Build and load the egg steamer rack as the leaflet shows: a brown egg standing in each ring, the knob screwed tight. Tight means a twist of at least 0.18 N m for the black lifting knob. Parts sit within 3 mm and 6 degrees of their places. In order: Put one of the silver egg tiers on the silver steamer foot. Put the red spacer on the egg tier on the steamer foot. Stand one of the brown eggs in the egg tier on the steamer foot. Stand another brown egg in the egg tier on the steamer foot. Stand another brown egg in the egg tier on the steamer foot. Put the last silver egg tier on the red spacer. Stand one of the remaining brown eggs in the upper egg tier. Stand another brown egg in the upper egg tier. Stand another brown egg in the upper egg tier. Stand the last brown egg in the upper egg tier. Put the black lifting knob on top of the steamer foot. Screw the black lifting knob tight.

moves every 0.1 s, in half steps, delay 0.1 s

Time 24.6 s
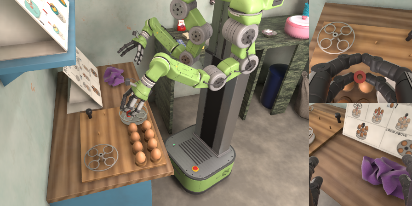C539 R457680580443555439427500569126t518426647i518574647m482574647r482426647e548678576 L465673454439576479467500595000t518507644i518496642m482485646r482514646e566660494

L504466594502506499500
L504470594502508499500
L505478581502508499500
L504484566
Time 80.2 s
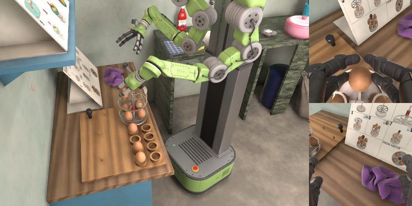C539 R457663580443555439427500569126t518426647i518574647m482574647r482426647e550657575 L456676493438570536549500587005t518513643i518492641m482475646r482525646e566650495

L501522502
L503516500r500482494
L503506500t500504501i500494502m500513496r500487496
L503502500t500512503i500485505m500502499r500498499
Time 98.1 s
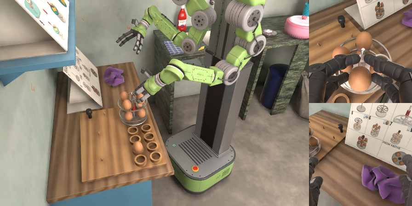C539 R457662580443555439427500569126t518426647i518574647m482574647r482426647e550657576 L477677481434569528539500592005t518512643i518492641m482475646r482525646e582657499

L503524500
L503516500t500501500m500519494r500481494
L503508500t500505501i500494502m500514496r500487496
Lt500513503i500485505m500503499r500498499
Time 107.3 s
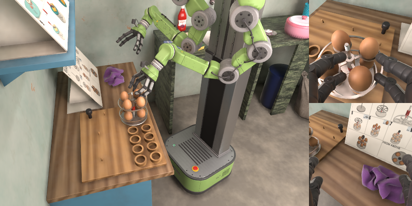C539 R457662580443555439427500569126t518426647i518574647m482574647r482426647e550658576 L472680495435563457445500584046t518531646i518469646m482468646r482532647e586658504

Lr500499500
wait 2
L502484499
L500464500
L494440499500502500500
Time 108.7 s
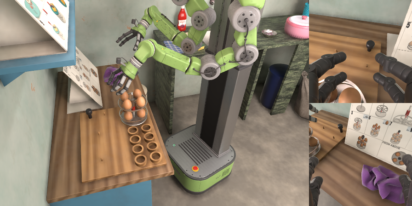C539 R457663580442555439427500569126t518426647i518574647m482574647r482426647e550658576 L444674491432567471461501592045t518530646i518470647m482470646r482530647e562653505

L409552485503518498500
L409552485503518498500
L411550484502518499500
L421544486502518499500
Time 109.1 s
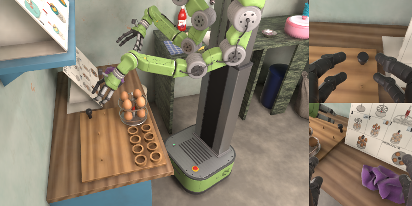C539 R457663580442555439427500569126t518426647i518574647m482574647r482426647e550658576 L423685488431569481474500597045t518530646i518470647m482470646r482530647e546649502

L435536489502514499500
L457524492502510499500
L476514495500506500500
L492508499
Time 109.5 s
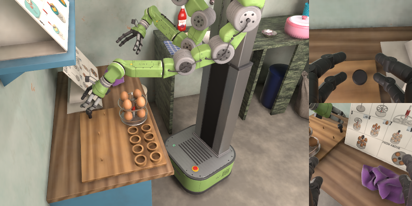C539 R457663580443555439427500569126t518426647i518574647m482574647r482426647e550658575 L410692486431571488483500598045t518530646i518470647m482470646r482530647e531642499

hold
hold
hold
L503508500
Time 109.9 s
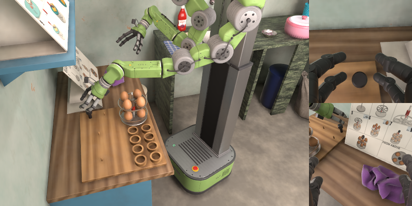C539 R457663580443555439427500569126t518426647i518574647m482574647r482426647e550657575 L409693486430571488483500599045t518530646i518470647m482470646r482530647e529642499

L504518499
L504528499
L504532499
L503526500
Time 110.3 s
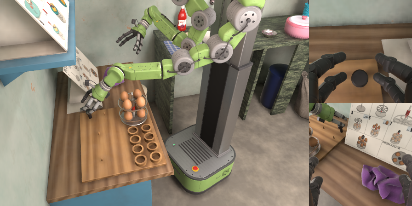C539 R457663580443555439427500569126t518426647i518574647m482574647r482426647e550658576 L409698486430571488483500599045t518530646i518470647m482470646r482530647e529642499

L503516500t500498500i500503500m500503500r500497500
L503508500t500492500i500508500m500508500r500491500
L504504499t500489500i500512500m500512500r500488500
Lt500489500i500512500m500512500r500488500
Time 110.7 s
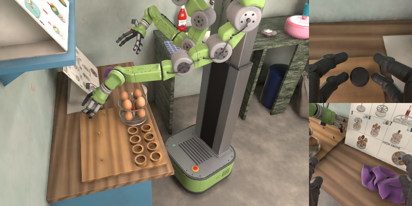C539 R457663580443555439427500569126t518426647i518574647m482574647r482426647e550658576 L409702486430571488483500599030t518523646i518477647m482476647r482523647e529643499

Lt500499500i500502499m500502499r500497499
Lt500499499i500505498m500507497r500492497
Lt500495497i500510495m500515494r500485493
Lt500490496i500515494m500519493r500480492
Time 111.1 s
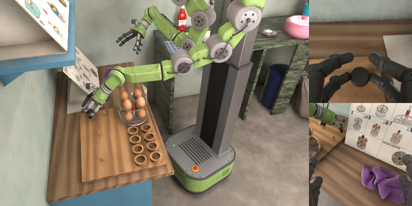C539 R457663580443555439427500569126t518426647i518574647m482574647r482426647e550658576 L409702486430571488483500599020t518519646i518483645m482478646r482521647e529643499

hold
L503498500i500505498r500482493
Lt500499500
R503496500 L503496500
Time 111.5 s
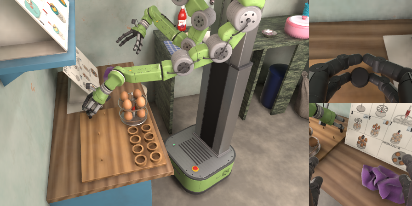C539 R457663580443555439427500569126t518426647i518574647m482574647r482426647e550658576 L409702486430571488483500599000t518510642i518495640m482478646r482520646e529643499

R503486500e500484500 L502486499e499492498
R503472500e502470499 L502470499e499476498
R504458499e500462500 L503454500e499464498
R504452499e498460501 L506452501e499460498
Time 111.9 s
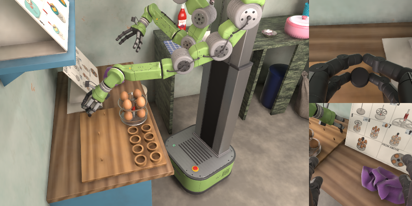C539 R457658580443555439427500569126t518426647i518574647m482574647r482426647e550654576 L409697486430570488483500599000t518510643i518495640m482478646r482520646e529641499

R504452499e497458502 L504452499e499458498
R502456499e498460501 L502456499e496456498
R502466499e502462499 L502464499e496458498
R503480500e503470498 L503480500e496468498
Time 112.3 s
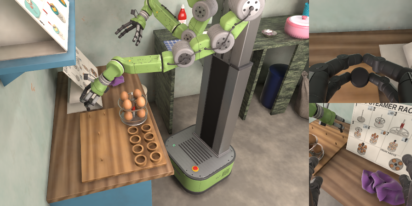C539 R457648580443555439427500569126t518426647i518574647m482574647r482426647e550643576 L409687486430571488483500599000t518510643i518495640m482478646r482520646e529630499

hold
hold
hold
hold
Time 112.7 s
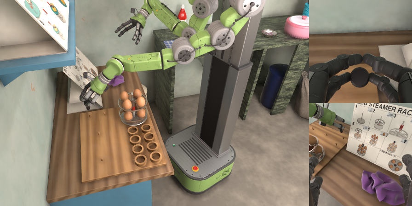C539 R457647580443555439427500569126t518426647i518574647m482574647r482426647e550641575 L409687486430571488483500599000t518510643i518495640m482478646r482520646e529628499

hold
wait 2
L516490498
L533480498
L558468497502498499500
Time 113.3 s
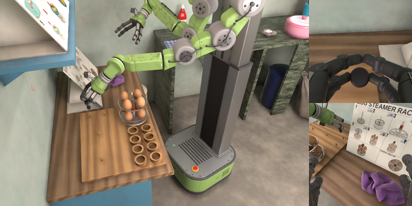C539 R456647580443555439427500568126t518426647i518574647m482574647r482426647e550641575 L412685486430571488483500599000t518510643i518495640m482478646r482520646e533630499

R504498499 L576456496502496499500
L589450496500496500500
L592448497500496500500
L594448496500496500500
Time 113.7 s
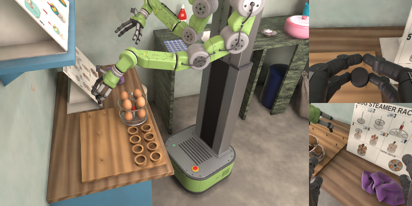C539 R457647580443555439427500568126t518426647i518574647m482574647r482426647e550641575 L428676485431571487481500598000t518510643i518495640m482478646r482520646e546636500

L592446494500496500500
L591448495500494500500
L589450496
L579456496499496498500
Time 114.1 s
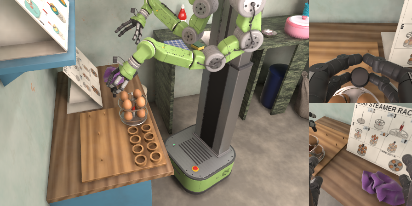C539 R457647580443555439427500568126t518426647i518574647m482574647r482426647e550641576 L450664484430570484478500597000t518510643i518495640m482478646r482520646e568639501

L565462497500496497500e546502501
L545474497e530502500
L526484498500498500500e518500501
L512492499e510498500
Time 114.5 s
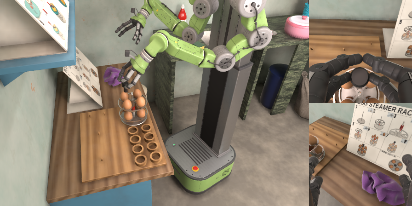C539 R457647580443555439427500568126t518426647i518574647m482574647r482426647e550642576 L460658483431570483476500597000t518510643i518495640m482478646r482520646e576639502

Le502500499
L503498500
hold
hold
hold
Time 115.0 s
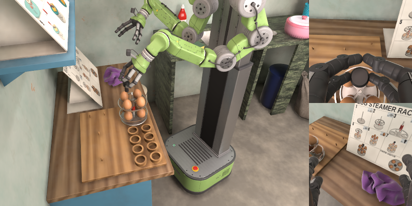C539 R457647580443555439427500569126t518426647i518574647m482574647r482426647e550642576 L461657483431571483475500597000t518510643i518495640m482478646r482520646e576639502

L516500505
L530504510
L529512509
L520518507
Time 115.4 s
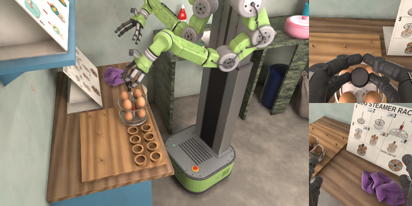C539 R457647580443555439427500569126t518426647i518574647m482574647r482426647e550642576 L465658485431571483475500597000t518510643i518495640m482478646r482520646e579640502

L511522505
L503524500
L502534499
L502540499
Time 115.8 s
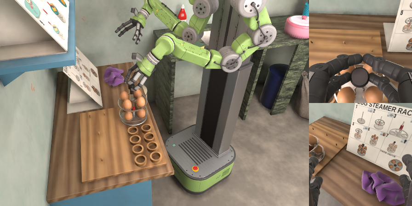C539 R457647580443555439427500569126t518426647i518574647m482574647r482426647e550642576 L466664485431571483475500597000t518510643i518495640m482478646r482520646e583641502

L503534500
L503524500t500500499
L503512500t500505501i500494502m500512496r500489496
Lt500514503i500483505m500500499r500501499
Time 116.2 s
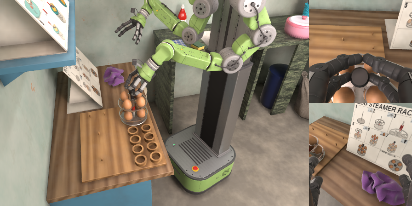C539 R457647580443555439427500569126t518426647i518574647m482574647r482426647e550642576 L466671485431571483475500597000t518511642i518495640m482478646r482520646e584643503

Lt500518504i500476506m500492500r500509500
Lt500514503i500481504m500491501r500510501
Lm500492501r500509501
Lm500497500r500504500
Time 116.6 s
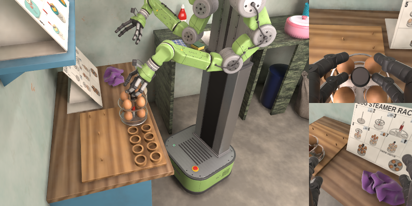C539 R457647580443555439427500569126t518426647i518574647m482574647r482426647e550642576 L466671485431571483475500597041t518529647i518472646m482471646r482529647e584643503

Li500498500m500499500r500501500
Lr500499500
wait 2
L503500500502498496500
L503500500505496489500
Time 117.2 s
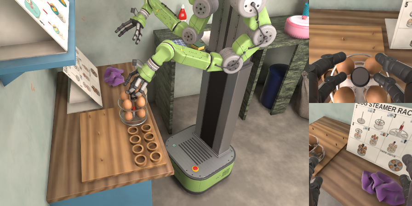C539 R457647580443555439427500569126t518426647i518574647m482574647r482426647e550642576 L466671485432572483475500597045t518530647i518470647m482469647r482530647e584643502

L503498500509492481500
L504500502511488475500
L504498502513486471500
L506498501515486469500
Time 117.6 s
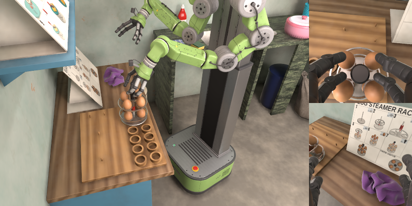C539 R457647580442555439427500569126t518426647i518574647m482574647r482426647e550642576 L467671486447583484467497594045t518530647i518470647m482469647r482530647e575639502

L504500499514486468500
L504500499514486468500t500497500i500503500m500503500r500497500
L503500500515486469500t500495500i500505500m500505500r500495500
L500502500515486469500t500495500i500505500m500505500r500495500
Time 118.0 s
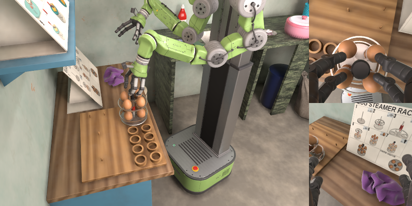C539 R457647580442555439427500569126t518426647i518574647m482574647r482426647e550642576 L468672486467594488457496590042t518528647i518471647m482471647r482529647e565633501

L500504500514486468500t500496500i500505500m500505500r500495500
L499504498515488469500t500497499r500497499
L499502498513488473500t500493498i500509498m500509498r500490498
L502502499509490478500t500499500i500502500m500502500r500498500
